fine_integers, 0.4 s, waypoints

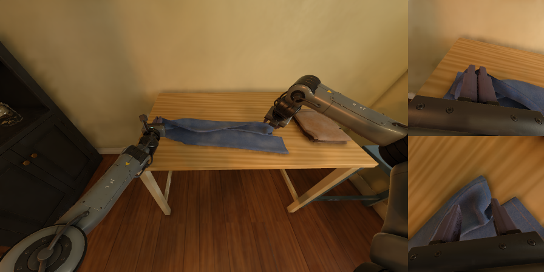R 507 -631 879, 35 -43 -83, -91 -38 -19, 52. L 826 -140 895, 87 -48 -13, -49 -87 0, 6. Base. Head -32 45. Camera 229 -43 1333, 60 -37 -71, -53 -85 0
50737,-63064,87939,23413,-16509,8409,5178,82649,-14039,89450,20764,-5368,18143,634,0,0,0,-5582,7850

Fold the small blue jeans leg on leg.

51175,-64143,87786,22439,-20190,6885,5177,82677,-13971,89463,20827,-5269,18209,726,-7,3,1,-5558,7850
